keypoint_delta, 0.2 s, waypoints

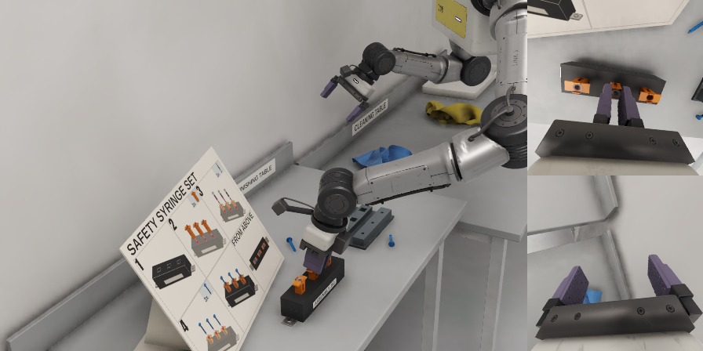R 181 686 1879, -66 74 -7, -64 -52 56, 94. L 67 755 1169, -24 96 15, 53 0 85, 14. Base. Camera 837, -2 43 90, 100 5 0

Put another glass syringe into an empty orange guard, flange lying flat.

R500500500 L500500500508500513492500487 B500500500
